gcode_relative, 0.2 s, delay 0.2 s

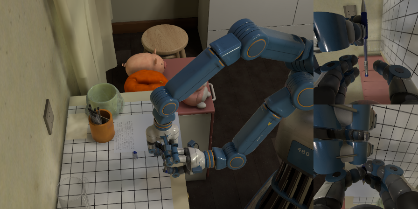R 564 -390 141, 6 -4 -100, 76 -64 7, 0, tips 0 -12 108, 15 8 112, -15 8 112. L 593 -330 131, 76 -65 1, 1 0 -100, 28, tips 0 26 116, 15 -25 118, -15 -25 118. Camera 1230 221 1248, -52 -48 -70, -66 75 -3

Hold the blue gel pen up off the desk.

T2 G91 G1 X0.2 Y0.8 Z0.4 A0.0 B0.0 C0.0 S24.7
T2 M100 (thumb) 0.0 -2.6 0.1
T2 M100 (index) 0.0 3.3 -0.1
T2 M100 (middle) 0.0 3.3 -0.1
